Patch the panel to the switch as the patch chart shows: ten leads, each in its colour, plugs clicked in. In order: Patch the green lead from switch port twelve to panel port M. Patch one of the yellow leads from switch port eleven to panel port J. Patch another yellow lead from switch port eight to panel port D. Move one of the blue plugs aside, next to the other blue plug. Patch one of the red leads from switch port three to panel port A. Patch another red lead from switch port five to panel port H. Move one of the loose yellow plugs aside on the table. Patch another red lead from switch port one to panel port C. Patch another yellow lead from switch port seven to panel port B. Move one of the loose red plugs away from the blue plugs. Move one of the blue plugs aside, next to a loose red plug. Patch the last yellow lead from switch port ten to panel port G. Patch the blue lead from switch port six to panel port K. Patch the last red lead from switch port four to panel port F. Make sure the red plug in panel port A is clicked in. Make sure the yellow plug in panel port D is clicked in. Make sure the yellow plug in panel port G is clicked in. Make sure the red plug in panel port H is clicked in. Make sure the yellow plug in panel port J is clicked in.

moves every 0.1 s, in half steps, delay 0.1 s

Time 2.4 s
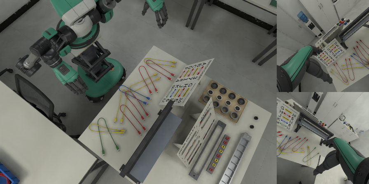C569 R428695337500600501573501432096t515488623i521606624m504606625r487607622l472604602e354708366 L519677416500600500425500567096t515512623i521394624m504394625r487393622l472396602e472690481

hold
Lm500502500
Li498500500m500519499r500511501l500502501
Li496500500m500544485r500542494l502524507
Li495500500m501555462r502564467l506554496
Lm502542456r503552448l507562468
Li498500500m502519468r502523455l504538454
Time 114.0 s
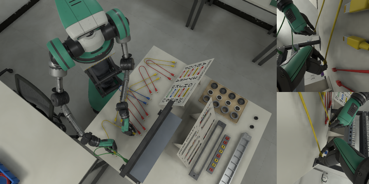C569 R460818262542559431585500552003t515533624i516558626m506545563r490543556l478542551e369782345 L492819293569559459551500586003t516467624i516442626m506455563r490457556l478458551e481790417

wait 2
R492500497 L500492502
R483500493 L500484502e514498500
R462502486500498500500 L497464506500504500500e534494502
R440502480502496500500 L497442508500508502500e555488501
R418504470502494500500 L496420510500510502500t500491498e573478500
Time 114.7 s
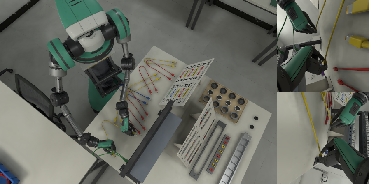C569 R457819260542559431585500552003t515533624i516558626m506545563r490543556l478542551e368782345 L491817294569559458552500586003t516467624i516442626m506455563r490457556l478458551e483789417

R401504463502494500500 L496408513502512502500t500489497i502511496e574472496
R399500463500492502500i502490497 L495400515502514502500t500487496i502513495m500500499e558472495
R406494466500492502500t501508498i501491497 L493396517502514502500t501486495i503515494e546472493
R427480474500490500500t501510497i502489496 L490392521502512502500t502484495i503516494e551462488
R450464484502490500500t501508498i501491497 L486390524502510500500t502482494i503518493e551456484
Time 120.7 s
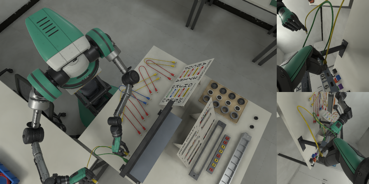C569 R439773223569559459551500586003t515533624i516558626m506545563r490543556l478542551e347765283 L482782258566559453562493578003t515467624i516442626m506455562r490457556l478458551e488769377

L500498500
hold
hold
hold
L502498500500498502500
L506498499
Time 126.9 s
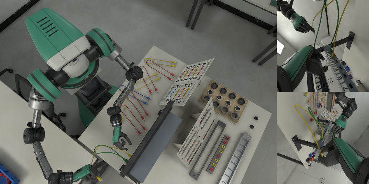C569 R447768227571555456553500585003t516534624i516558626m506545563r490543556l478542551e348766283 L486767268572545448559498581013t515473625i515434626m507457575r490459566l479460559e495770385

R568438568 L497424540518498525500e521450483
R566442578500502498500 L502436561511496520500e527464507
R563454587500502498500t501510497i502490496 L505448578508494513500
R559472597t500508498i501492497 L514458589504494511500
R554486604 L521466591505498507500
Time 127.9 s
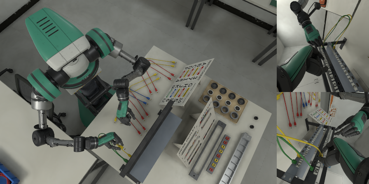C569 R478754269570554453556500583003t514533624i516558625m506545563r490543556l478542551e363767281 L492744301559568457559500581015t515475625i515432626m507456575r490459566l479460559e507761398

R560524518509502506500t502510497i501491497 L541504557499508496500
R546520502508500503500t502511497i502489497 L543512556497506495500
R533514495506498501500t502513496i502487496 L545520558495504493500
R517506495t502515495i502485495 L545526556495502491500
Rt502509497i501491497 L542528554494500489500
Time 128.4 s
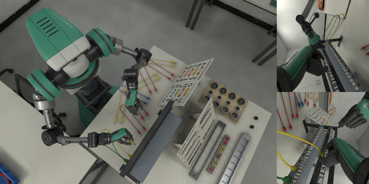C569 R491759273567560456556497582003t514534624i516558626m507545563r490543556l478542551e375768282 L503746315558565451564501577015t515475625i515432626m507456575r490459566l479460559e510765418

R500500498t502508498i501492498 L532526540493498491500
L522518526
Ri501492497 L510510512498500498500
R500500500
hold
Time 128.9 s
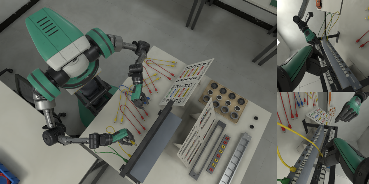C569 R492759273567560457556496583003t515533624i516558626m507545563r490543556l478542551e376768282 L511751324562559449564500577015t515475625i515432626m507456575r490459566l479460559e508766434

L500498500
hold
hold
hold
hold
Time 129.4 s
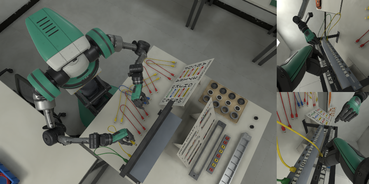C569 R492760273567560457556496583003t515533624i516558625m507545563r490543556l478542551e376768282 L511751324562559448564500577015t515475625i515432626m507456575r490459566l479460559e508766435

hold
R498498500
hold
hold
R500500500
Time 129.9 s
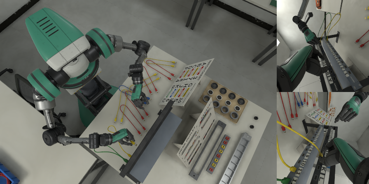C569 R492759273567560457556496583003t515533624i516558625m507545563r490543556l478542551e376768282 L511751324562559449564500577015t515475625i515432626m507456575r490459566l479460559e508766435

hold
hold
R500500498502500502500
R503498496503502505500
R505498493503502509500
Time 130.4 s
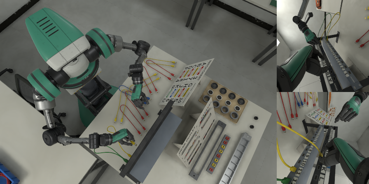C569 R492760273567560457556496583003t515533624i516558625m507545563r490543556l478542551e376768282 L511751324562559448564500577015t515475625i515432626m507456575r490459566l479460559e508766435

R507496493502504511500
R510498491502502511500
R511498494503502507500
R509500493
R509498493
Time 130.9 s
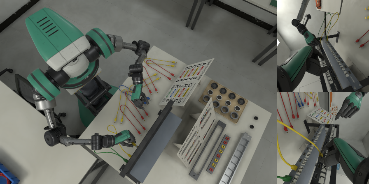C569 R494760271562566457558498581003t515533624i516558625m507545563r490543556l478542551e380765281 L511751324562559449564500577015t515475625i515432626m507456575r490459566l479460559e508766435

R507500495
R505500497
R505500497t500511497i501491497
Rt501513496i502489496
Rt500515495i502487495
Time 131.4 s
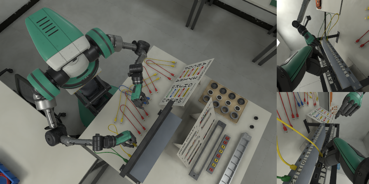C569 R495759270561567458558498581003t516533624i516557625m507545563r490543556l478542551e382765281 L510751324562559448564500577015t515475625i515432626m507456575r490459566l479460559e508766435

Rt501516495i503485495
Rt501518494i503484494
Rt501519493i503483493
Ri502482493
hold
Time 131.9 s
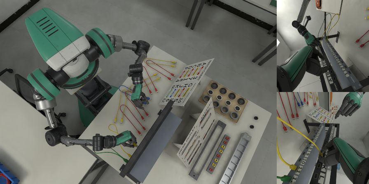C569 R495759270561567458558498581002t516534624i517558626m506545563r490543556l478542551e382765281 L510751324562559448564500577015t515475625i515432626m507456575r490459566l479460559e508766435

hold
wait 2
Rt500517494
hold
R503500494t501524490i505475488
R506500489t503533484i507467482
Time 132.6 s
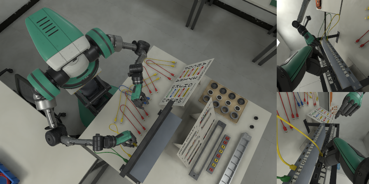C569 R495759270561567458558498581002t516535624i516558626m507545563r490543556l478542551e382765281 L510751324562559448564500577015t515475625i515432626m507456575r490459566l479460559e508766435

R509500485i507466481
R511502484t503534483i507466481
R511502484
R513502480
R516504476
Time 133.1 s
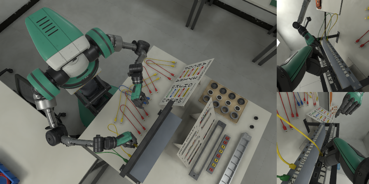C569 R496759269561567458558498582001t516536624i516558625m507545563r490543556l478542551e383764281 L510750325562559448564500577015t515475625i515432626m507456575r490459566l479460559e508766435

R518504475
R514504476
hold
hold
hold
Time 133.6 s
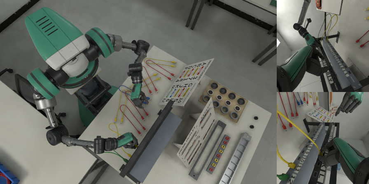C569 R497759268562567459557498582000t517536623i517558626m506545563r490543556l478542551e385763282 L510750325562559448564500577015t515475625i515432626m507456575r490459566l479460559e508766435

hold
Rt503532484
hold
hold
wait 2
R509504485
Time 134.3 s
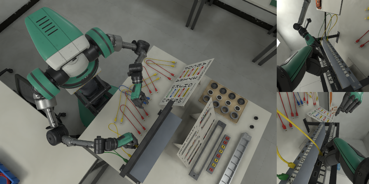C569 R497759268562567459557498582000t518536623i517558626m506545563r490543556l478542551e385763282 L510750325562559448564500577015t515475625i515432626m507456575r490459566l479460559e508766435

R503502492t501525489i504472487
R503502496t500509497i501490497
R500502498t500499500i500501500
R500500498
Rt501499500i500501500
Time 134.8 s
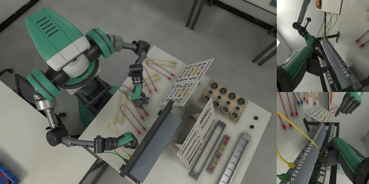C569 R497759268561567458558498581003t517535624i517560626m506545563r490543556l478542551e384764281 L511751324562559448564500577015t515475625i515432626m507456575r490459566l479460559e508766435

Rt501498500i500501500
R500500500t500495500i499504499m500500502r500499501l500499501
R495494505t498494500i498505499m500501504r500497503l500500503 L503496507
R487488508t498497500i499503499m500499506r500498506l500500503 L506490515502500502500
R476478512t498495501i499505500m500499504l500499503 L513482533507500507500
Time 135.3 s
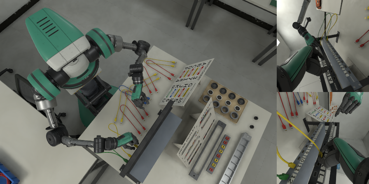C569 R497759268561566457558498581011t517529624i515565625m507546566r490541558l478541553e384764281 L511750325562559449564500577015t515475625i515432626m507456575r490459566l479460559e508766435

R464472512498502500500i500503500m500497505r500500503l501497504 L518474548508500511500
R455476501496508497500m500498504r500500502 L522472564510500514500
R448484481495512495500m500499504r500500502l501499503 L522474575512500514500
R442494456491518492500r500500502 L519478580512502512500e492478549
R436502435489524490500m500501502r500500502l500500502 L514484577512502512500
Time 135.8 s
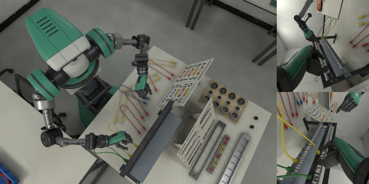C569 R487753267560564452563499578015t515525625i515569625m507543573r490540563l479539558e376764280 L516745339555569453564500577015t515475625i515432626m507456575r490459566l479460559e509760444

R436506422489528490500r500500502 L509492566509502510500
R436504419489530492500 L508496552507502507500
R446502424491528492500r500500501 L505500531
R456502436493526495500 L503500517504500503500
R471502455494520497500
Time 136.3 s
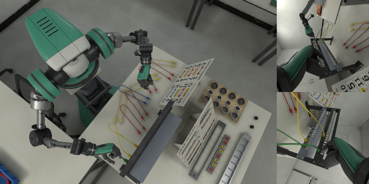C569 R471754248551554434579499561016t515525625i515569625m507543574r490540566l478539559e358765280 L517743352550574456566501575015t515475625i515432626m507456575r490459566l479460559e505759453

R483500471496512497500 L502500502
R492500487
hold
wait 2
B498502500
B494507500
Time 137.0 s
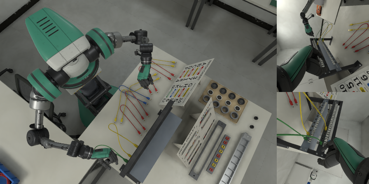C569 R468754243547552429584499555016t515525625i515569625m507543574r490540566l478539559e354765281 L518743353550575457565500576015t515475625i515432626m507456575r490459566l479460559e505759453

B489513500
B484518500
B479523500
B475529500
B472533500
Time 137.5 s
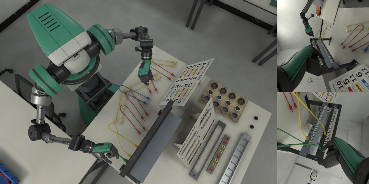C569 R468754252547552429583499555016t515525625i515569625m507543574r490540566l478539559e355765290 L518743362550575457565500576015t515475625i515432626m507456575r490459566l479460559e506759462

B469536500
B466539501
B464542501
B462544500
B461545500
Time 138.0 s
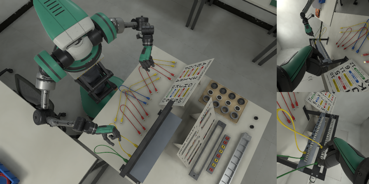C569 R471754276547552429583499555016t515525625i515569625m507543574r490540566l478539559e357765314 L520743386550575457565500576015t515475625i515432626m507456575r490459566l479460559e508759487

B461545500
B462544501
B463543500
B464541500
B467538500
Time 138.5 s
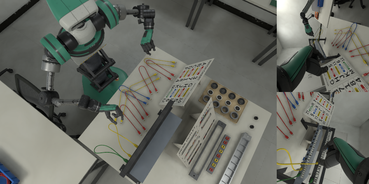C569 R473754305547552429583500555016t515525625i515569625m507543574r490540566l478539559e360765343 L523743416550575457565500576015t515475625i515432626m507456575r490459566l479460559e510759516

B470535501
B473531500
B476527500
B481522500
B486517500
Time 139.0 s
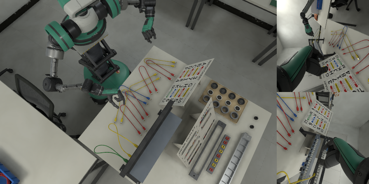C569 R475754328547552429583500555016t515525625i515569625m507543574r490540566l478539559e361765365 L525743438550575457565500576015t515475625i515432626m507456575r490459566l479460559e512759538

B490511500
hold
hold
hold
hold
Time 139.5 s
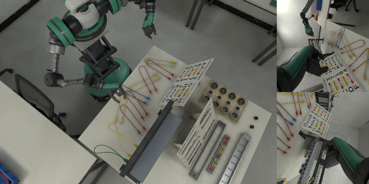C569 R475754334547552429583500555016t515525625i515569625m507543574r490540566l478539559e362765372 L525743445550575457565500576015t515475625i515432626m507456575r490459566l479460559e512759545

hold
hold
hold
hold
R497510495500502500500 L502502502
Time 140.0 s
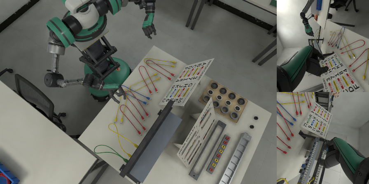C569 R475754334547552429583500555016t515525625i515569625m507543574r490540566l478539559e362765372 L525743444550575457565500576015t515475625i515432626m507456575r490459566l479460559e512759545

R493524493500504500500 L503504509
R488550488500508500500 L505510519502502502500
R483572481500512500500 L508516526503502505500
R480594474500518500500 L511522530505504505500
R478606472500522500500 L513528535505504505500
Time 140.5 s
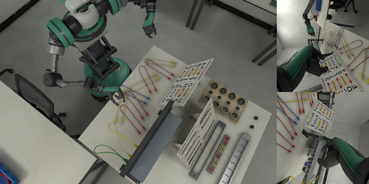C569 R473763332544552427586499551016t515525625i515569625m507543574r490540566l478539559e358768374 L526745447548576457566501575015t515475625i515432626m507456575r490459566l479460559e510761546

R478614476500524500500 L510534536505504505500
R477614478500528500500 L510540538
R479612482500532500500 L508544536506502503500
R480608487500536500500e518572562 L509548534506502503500
R481600491502538500500e531576572 L507554530505504505500
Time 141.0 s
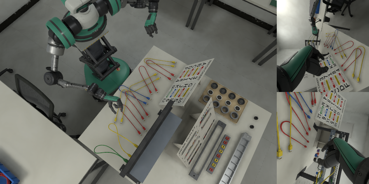C569 R467791325527553419595499531016t515525625i515569625m507543574r490540566l478539559e354778383 L529754456545579458568501573015t515475625i515432626m507456575r490459566l479460559e503770549

R483592493502540500500e540572576 L508556528
R486578498504542501500 L506556523504502503500
R488568500506542501500 L507556519504502503500
R488552502508538501500 L506550515504502503500
R491542503508532501500 L506544511504502503500
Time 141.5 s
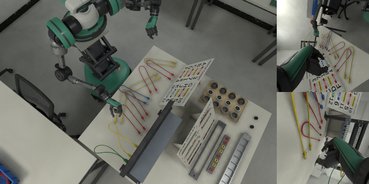C569 R462812324499555417600499498016t515525625i515569625m507543574r490540566l478539559e364794400 L530768463541581459570501571015t515475625i515432626m507456575r490459566l479460559e493778551

R494528501506524499500 L503530507
R498518502504516499500 L502520502
R498506500502508500500
L500502500
hold
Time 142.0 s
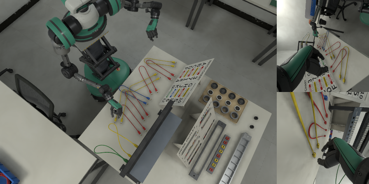C569 R460819324484559421598499480016t515525625i515569625m507543574r490540566l478539559e371798407 L531776464540583460571500571015t515475625i515432626m507456575r490459566l479460559e489780552

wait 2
R498504498
R497510491
R494520485
R495524483500498502500
R496528487
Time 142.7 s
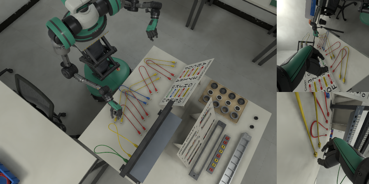C569 R459822322484559421598500480016t515525625i515569625m507543574r490540566l478539559e371798406 L531776464540583460571500571015t515475625i515432626m507456575r490459566l479460559e490780552

R499524494
R500518500
R500512500
hold
hold
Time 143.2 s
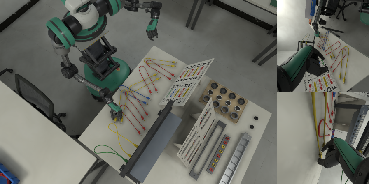C569 R459827321484559421598500481016t515525625i515569625m507543574r490540566l478539559e371798406 L531776464540583460571500571015t515475625i515432626m507456575r490459566l479460559e490780552

hold
Rt500506500i500496500
hold
Rt500506500i500496500
Rt500505500i500495500
Rt500505500
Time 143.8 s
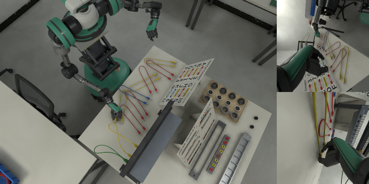C569 R459827321484559421598500481008t515531625i515565625m507543574r490540566l478539559e371798406 L531776464540583460571500571015t515475625i515432626m507456575r490459566l479460559e490780552

Rt500505500i500495500
Rt500505500i501495500
Rt500502499i500498499
Rt501513496i502488496m500500499r500500499l501501499
Rt503524490i504478490m500500497r500500497l501500497
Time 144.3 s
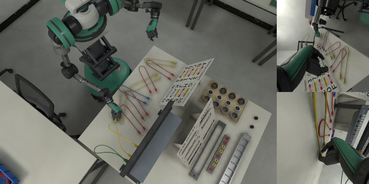C569 R459827321484559421598500481002t515535625i516561626m507544574r490540566l478539559e371798406 L531776464540583460571500571015t515475625i515432626m507456575r490459566l479460559e490780552

Rt504531485i506471486
Rt504529486m500500497r500500497l501500497
R500498502i505471486m500500497r500500497l501500497
R500490502m500500497
R500478500m500500497r500500497l500500498
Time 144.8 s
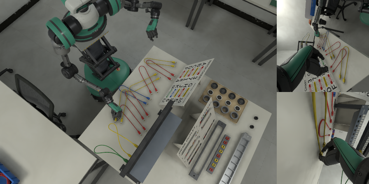C569 R459827321484559421598500481000t515537624i516560625m507544570r490540561l480539555e371798406 L531776464540583460571500571015t515475625i515432626m507456575r490459566l479460559e490780552

R500468500
R500466500m500500497r500501497l500501498
R500472500
R500482500
Rm500500497r499501499l500501499
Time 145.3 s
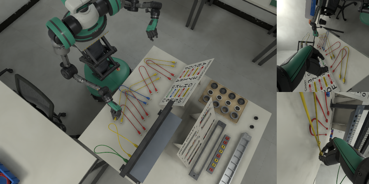C569 R459820321484559421598500481000t515537624i516560625m507544566r490541558l479540552e371797405 L531776464540583460571500571015t515475625i515432626m507456575r490459566l479460559e490780552

hold
hold
Rm500501499r500501499l500501499
hold
hold
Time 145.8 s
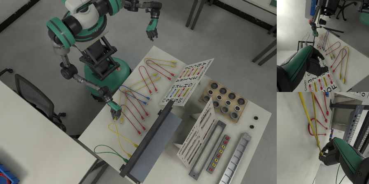C569 R459820321484559421598500481000t515537624i516560625m507545563r490542557l478541551e371797404 L531776464540583460571500571015t515475625i515432626m507456575r490459566l479460559e490780552

hold
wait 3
R503488505
R508474511500496500500
R514450523500494500500
R521430532500492500500
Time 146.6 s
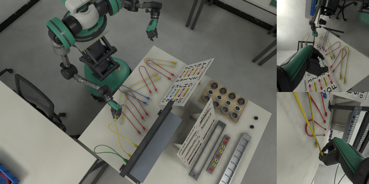C569 R460816322485559420598500482000t515537624i516560625m507545563r490542556l478542551e371797404 L531776464540583460571500571015t515475625i515432626m507456575r490459566l479460559e490780552

R529410543500488500500
R534404550500486500500
R541406559500486500500
R547416569500486500500
R552424576500486500500
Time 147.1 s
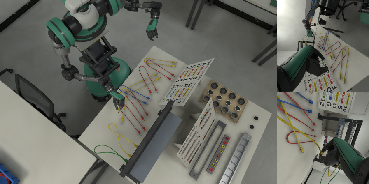C569 R469795334494559419600500493000t515537624i516560625m507545563r490542556l478542551e374796401 L531776464540583460571500571015t515475625i515432626m507456575r490459566l479460559e490780552

R556430580500486500500
R556434578502486500500
R555434574502488500500
R547434560500490500500
R539432549500492498500e547470475
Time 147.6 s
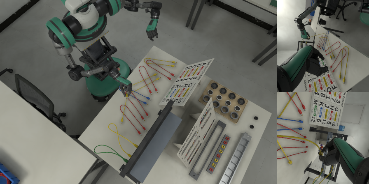C569 R483778353503559419600501504000t515537624i516560625m507545563r490542556l478542551e387793400 L531776464540583460571500571015t515475625i515432626m507456575r490459566l479460559e490780552

R529434535500492498500e540466468
R524434526500494500500e537460461
R523438522502494500500e536458463
R523434520500494500500e538456468
R523434520500494500500e536452467
